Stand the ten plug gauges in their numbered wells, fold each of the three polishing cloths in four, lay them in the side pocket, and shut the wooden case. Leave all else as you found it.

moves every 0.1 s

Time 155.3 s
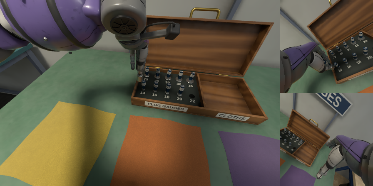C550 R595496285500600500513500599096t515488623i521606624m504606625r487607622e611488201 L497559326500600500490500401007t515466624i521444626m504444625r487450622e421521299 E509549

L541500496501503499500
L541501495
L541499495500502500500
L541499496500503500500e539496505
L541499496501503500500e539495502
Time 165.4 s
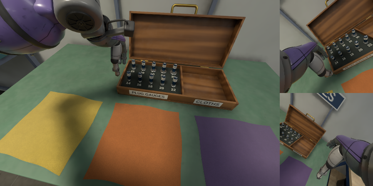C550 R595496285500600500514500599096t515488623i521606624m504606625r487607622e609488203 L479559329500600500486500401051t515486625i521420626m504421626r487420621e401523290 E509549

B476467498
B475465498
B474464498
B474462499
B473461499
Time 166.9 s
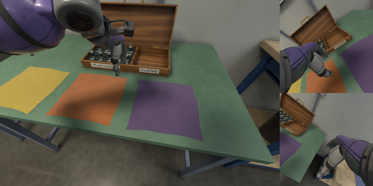C550 R595496285500600500513500599096t515488623i521606624m504606625r487607622e609488203 L479559329500600500486500401051t515486625i521420626m504421626r487420621e401523290 E509549

B481474499
B483477499
B486479499
B488482499
B490486499
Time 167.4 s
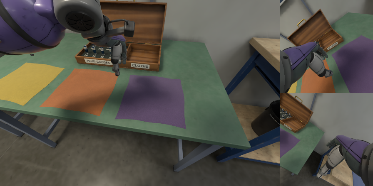C550 R595496285500600500513500599096t515488623i521606624m504606625r487607622e610488202 L479559329499600500486500401051t515486625i521420626m504421626r487420621e401523289 E509549

B492490499
B495493500
hold
hold
hold
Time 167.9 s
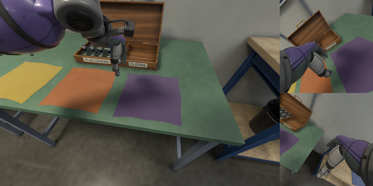C550 R595496285500600500513500599096t515488623i521606624m504606625r487607622e610488201 L479559329499600500486500401051t515486625i521420626m504421626r487420621e402523289 E509549

hold
hold
hold
hold
hold
R497504502t500504501i500497501m500496500r500496500 L500501500
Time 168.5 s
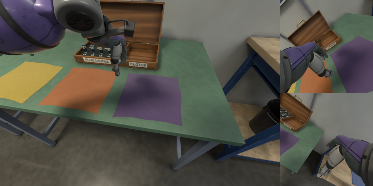C550 R595496285500600500513500599096t515488623i521606624m504606625r487607622e611488201 L479559329500600500486500401051t515486625i521420626m504421626r487420621e402523289 E509549

R494508504t500509501i500491501m500491500r500491500 L501503501
R491513507t500510501i500489501m500488500r500488500 L501505501
R488518509t500513500i500488500m500488500r500488500 L501507502
R483524512t500512500i500489500m500488500r500488500 L501509502
R480529515t500512500i500489500m500488500r500488500 L501511502
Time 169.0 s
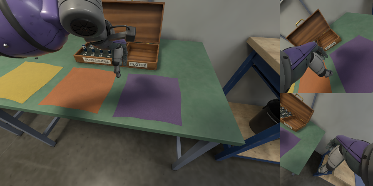C550 R589504289500600500514500599071t515504624i521590626m504590625r488590622e611488203 L479562330499600500486500401051t515486625i521420626m504421626r487420621e403524289 E509549

R478531517t500502500i500499500m500497500r500494500 L501512502
R477532518t500510500i500496500m500498500r500495500 L501512503
R476534518501500500500t500502500i500498500m500498500r500498500 L501512503
R476533517t500504500i500496500m500495500r500496500 L502512503
R477533517t500501500i500496500m500495500r500498500 L502512503
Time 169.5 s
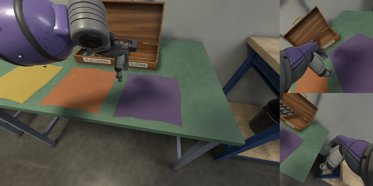C550 R576522298501600500514500599055t515513624i521583626m504583625r488581622e610485209 L480568331500600500486500401051t515486625i521420626m504421626r487420621e403527290 E509549

R477533517t500512499i500494500m500498500 L501512502
R476534518t500501500i500499500m500498500 L501513502
R476532518i500499500m500499500 L501512503
R476533518i500501500 L501512502
R476533517 L501512502501500499500
